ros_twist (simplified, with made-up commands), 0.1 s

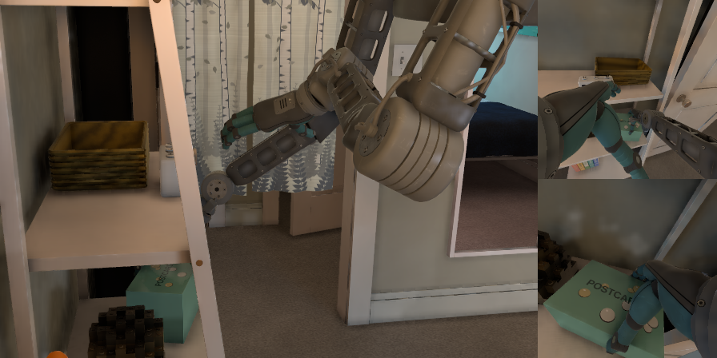R 481 -295 734, 7 27 -96, 97 -23 0, 96, tips 16 -22 117, 20 110 121, 4 108 125, -13 109 120. L 278 -187 1062, 2 -64 -77, -100 -2 -2, 96, tips 15 36 106, 21 -130 107, 4 -130 109, -13 -131 104. Base. Camera 461 968 1341, -15 -94 -30, -99 15 2

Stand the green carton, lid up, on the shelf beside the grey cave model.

right_twist: {linear: {x: 0.000, y: 0.000, z: 0.000}, angular: {x: 0.00, y: 0.00, z: 0.00}}
right_gripper: {position: 0.096}
right_thumb: {thumb_x: 0.000, thumb_y: 0.000, thumb_z: 0.000}
right_index: {index_x: 0.000, index_y: 0.000, index_z: 0.000}
right_middle: {middle_x: 0.000, middle_y: 0.000, middle_z: 0.000}
right_ring: {ring_x: 0.000, ring_y: 0.000, ring_z: 0.000}
left_twist: {linear: {x: 0.000, y: 0.000, z: 0.000}, angular: {x: 0.00, y: 0.00, z: 0.00}}
left_gripper: {position: 0.096}
left_thumb: {thumb_x: 0.000, thumb_y: 0.000, thumb_z: 0.000}
left_index: {index_x: 0.000, index_y: 0.000, index_z: 0.000}
left_middle: {middle_x: 0.000, middle_y: 0.000, middle_z: 0.000}
left_ring: {ring_x: 0.000, ring_y: 0.000, ring_z: 0.000}
cmd_vel: {linear: {x: 0.000, y: 0.000}, angular: {z: 0.00}}
